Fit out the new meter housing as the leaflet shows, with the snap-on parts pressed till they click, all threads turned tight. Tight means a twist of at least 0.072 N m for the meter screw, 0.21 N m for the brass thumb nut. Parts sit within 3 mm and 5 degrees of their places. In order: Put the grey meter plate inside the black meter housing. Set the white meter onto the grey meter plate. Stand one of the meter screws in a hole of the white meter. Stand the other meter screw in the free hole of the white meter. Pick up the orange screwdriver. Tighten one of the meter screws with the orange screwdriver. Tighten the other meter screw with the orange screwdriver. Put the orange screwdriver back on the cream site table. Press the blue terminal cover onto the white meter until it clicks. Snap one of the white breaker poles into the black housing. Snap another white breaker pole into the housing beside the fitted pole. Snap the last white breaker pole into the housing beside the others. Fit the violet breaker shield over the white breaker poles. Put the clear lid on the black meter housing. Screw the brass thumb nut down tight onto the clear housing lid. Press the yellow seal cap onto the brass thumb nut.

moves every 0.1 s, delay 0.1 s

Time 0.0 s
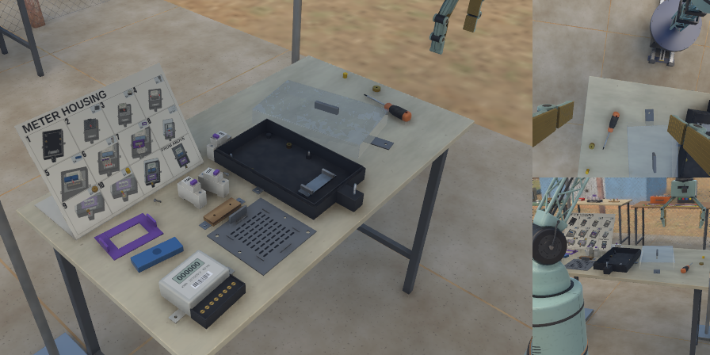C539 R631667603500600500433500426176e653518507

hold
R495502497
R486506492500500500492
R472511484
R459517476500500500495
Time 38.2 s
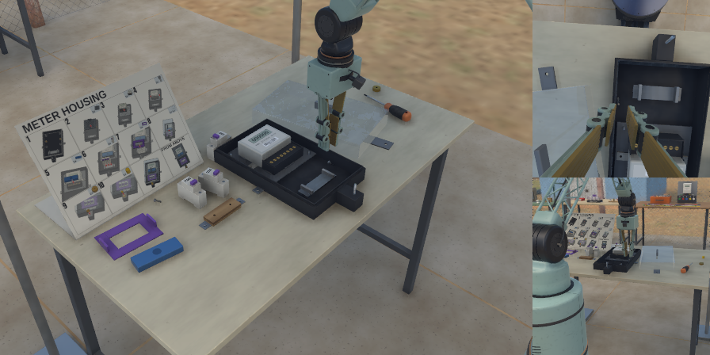C539 R546720563500600500423500436024e594543507

R500500497500535500500
R500500498500535500504
R500500497500535500500
R501500498500535500503
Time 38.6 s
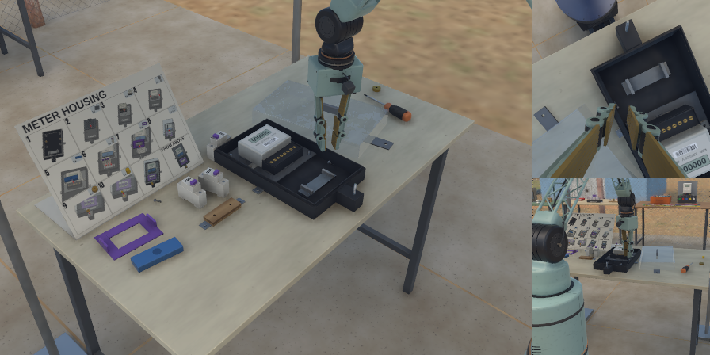C539 R546720562500600500401500489028e594542507

R501500497500535500500
R500499497500535500500
R500500498500535500500
R500502498500533500503
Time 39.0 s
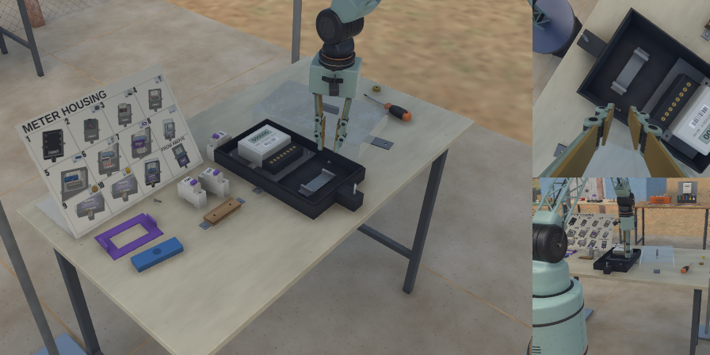C539 R547720561500600500406500534031e594542506

R501509498500525500500
R500518498500516500500
R500524499500507500500
R500523500500502500500
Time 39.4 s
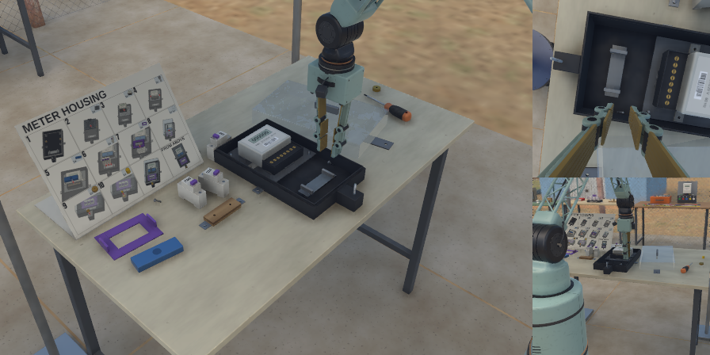C539 R547724560500600500425500566034e593544507

R500514500
R500505500
hold
hold
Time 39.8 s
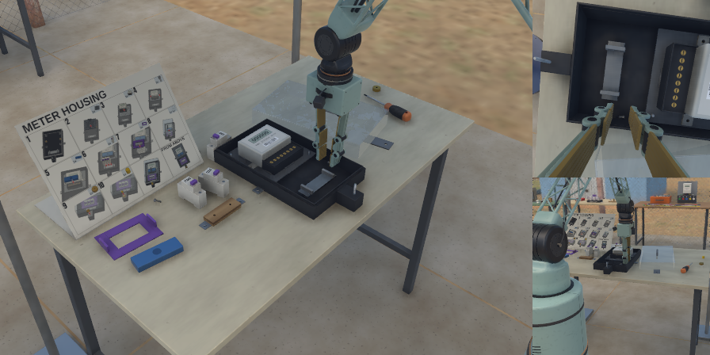C539 R547730560501600500427500568034e590548510

R501505501500500501497
R501509501500500501495
R502512501
R501510501
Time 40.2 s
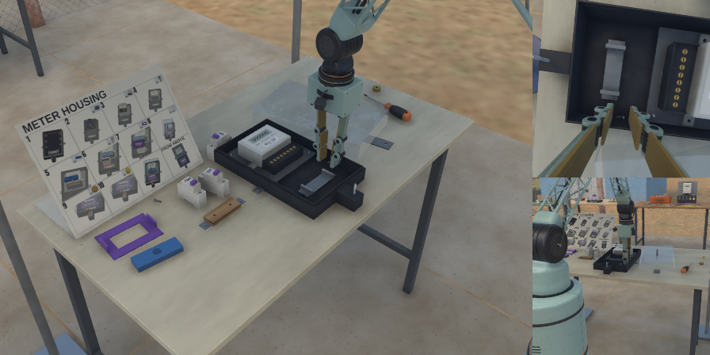C539 R547733560500600500427500568030e590550511

R501509502
R501507502500499500500
R501504501
hold
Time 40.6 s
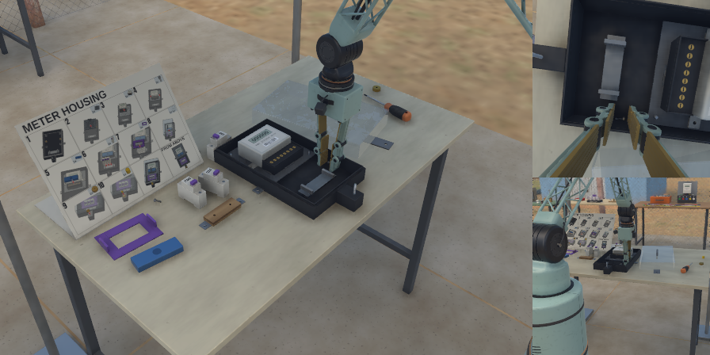C539 R547736561500600500426500567029e589552513

hold
R501502500500500500490
R501502500500500500490
R501502500500500500490
R500501500500500500475
hold
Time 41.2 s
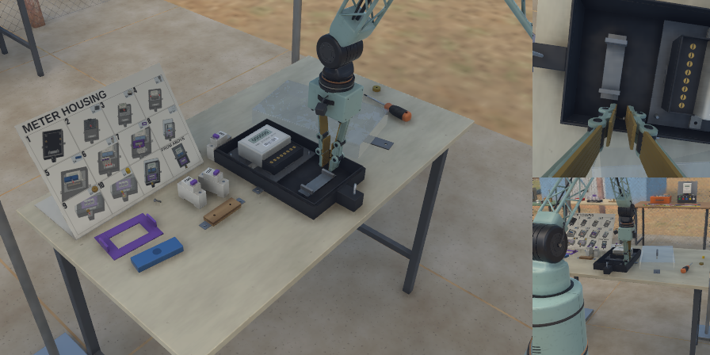C539 R548736561500600500426500567020e589552513

hold
R500501500
hold
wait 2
R499494499
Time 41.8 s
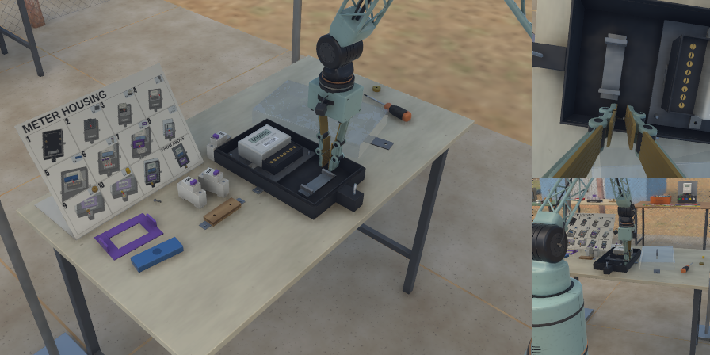C539 R548736561500600500426500567018e589552513

R498485498
R498471498
R499464499500498500500
R499469499500490500500
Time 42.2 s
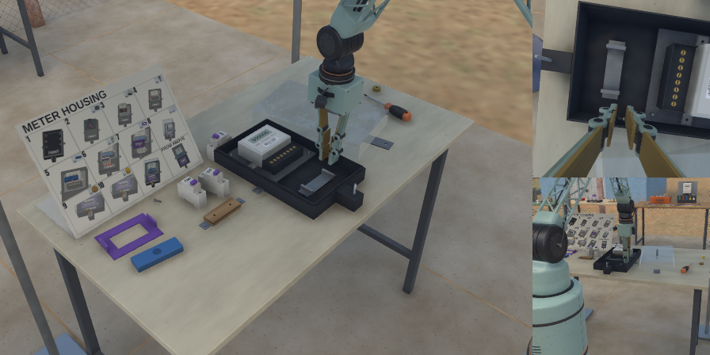C539 R547725560499600501425499567018e593545508

R497483499500481500500
R495497498499473499500
R494503498499468499500
R493506498500466500500
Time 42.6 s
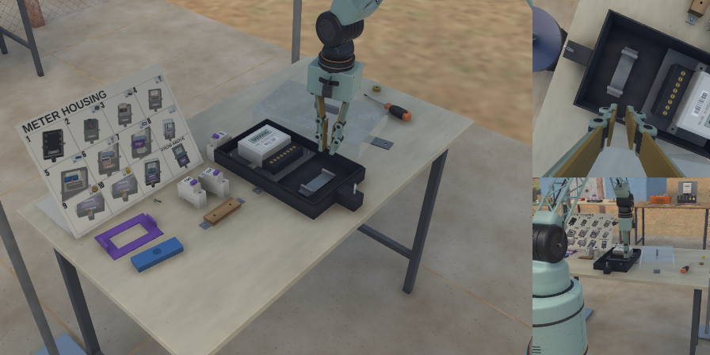C539 R546721559500600500409500541018e594542506

R494507497500466500500
R494506497501466501500
R493506498501466501500
R494505498500466501500
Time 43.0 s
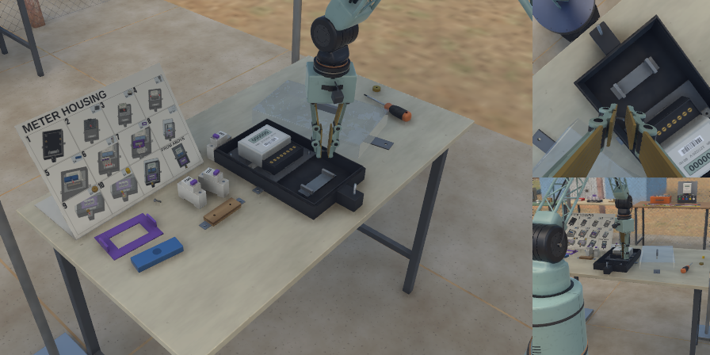C539 R543724558500600500400500492018e591544506

R494506497500466500500
R495506497500466500500
R495507498501469500500
R496514499500478500500
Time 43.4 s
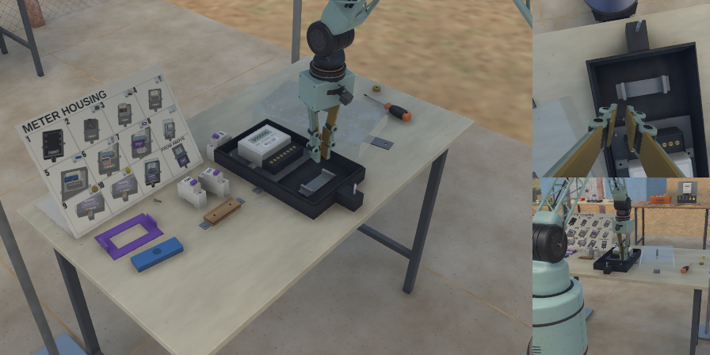C539 R540727557500600500419500441018e588547507

R497520499500487500500
R499522500500494500500
R500517500
R500510500
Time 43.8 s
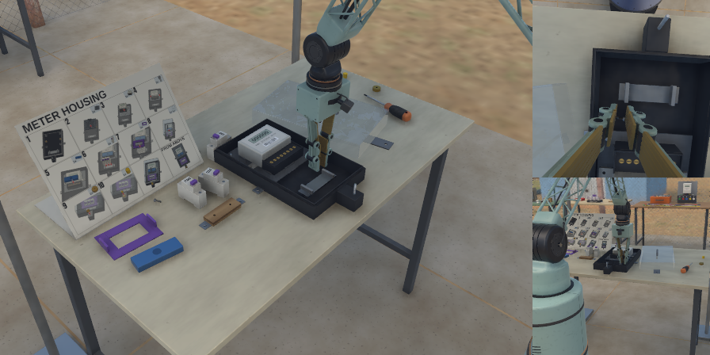C539 R540735557500600500427500431018e585552510

hold
hold
hold
R500500500500500500510
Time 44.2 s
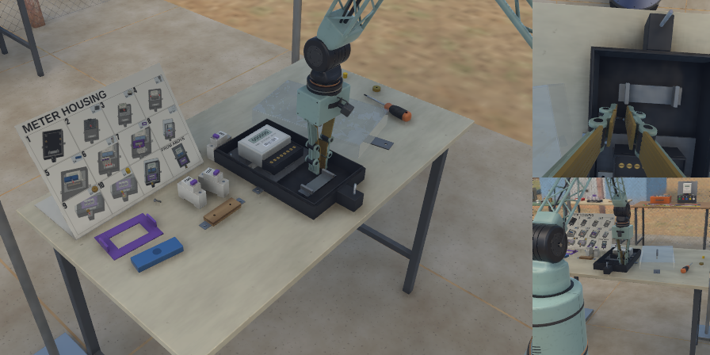C539 R540736557500600500427500432018e585553510

hold
hold
hold
hold
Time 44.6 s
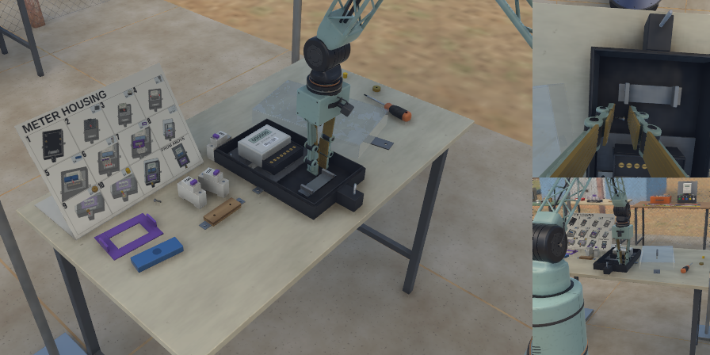C539 R540736557500600500427500432029e585553510

hold
R500491500
R500481500500501500500
R500475500500506500500
R499478500500512500500
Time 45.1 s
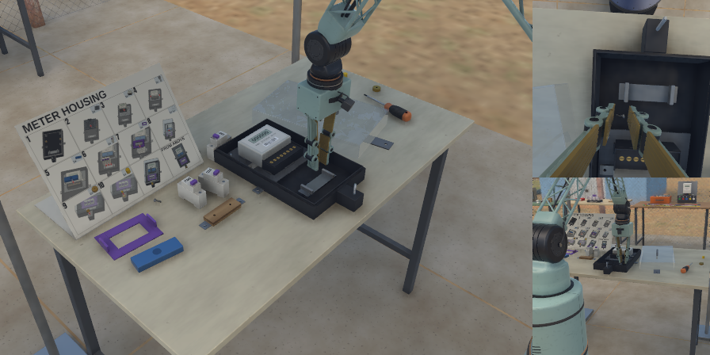C539 R540730557500600500426500433029e586550508

R498487500500521500500
R497495500499529500500
R497501500499533500500
R497501500500534500503
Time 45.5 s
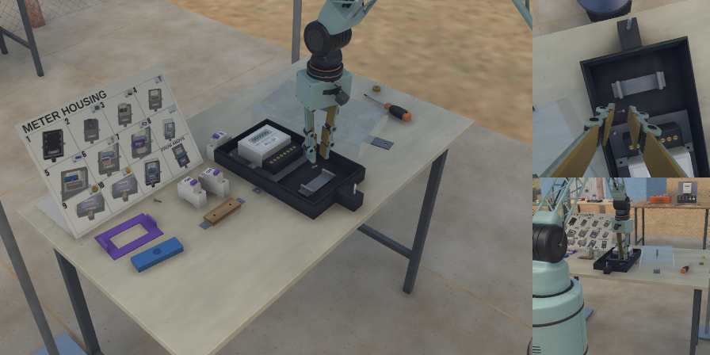C539 R539726557500600500406500467029e588547506

R497500500500534500500
R497500500500534500500
R497500500500533500500
R497500500500533500500
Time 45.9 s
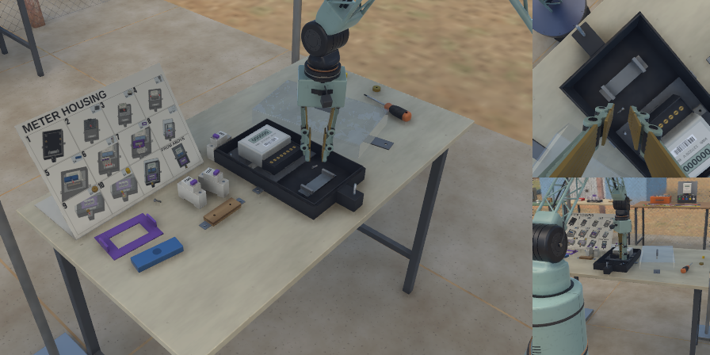C539 R538726557500600500401500510032e587547506

R497501501500533500500
R497500501500532500500
R497500500500528501500
R498502500500523501500
